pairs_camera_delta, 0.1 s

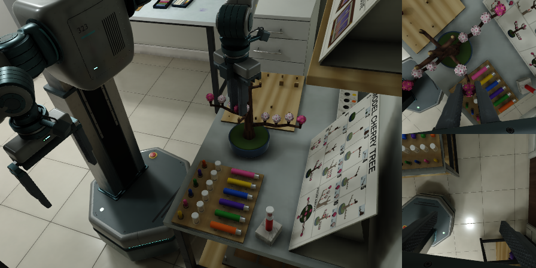R -306 106 766, 11 70 71, -55 63 -54, 128. L 106 -74 934, 11 71 69, 62 49 -61, 25. Camera 868, -11 -70 -71

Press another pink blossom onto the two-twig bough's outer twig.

R: position x=+0 y=+0 z=+0 rotation rx=-0.1 ry=+0.0 rz=+0.0 | L: position x=+1 y=+9 z=+8 rotation rx=-0.2 ry=+0.1 rz=+0.0 grip=-25
